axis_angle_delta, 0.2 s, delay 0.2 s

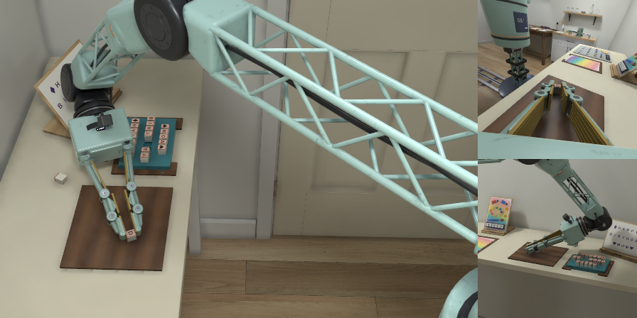R 633 -400 37, -35 84 -41, 92 39 0, 17. Base. Camera 406 424 1035, 1 -71 -70, -100 -2 1

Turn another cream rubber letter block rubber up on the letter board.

position: -0.1 0.0 -0.5; rotation: 0.18 -0.98 0.02 0.5; gripper: 2.7
base: 0.0 0.0 0.0
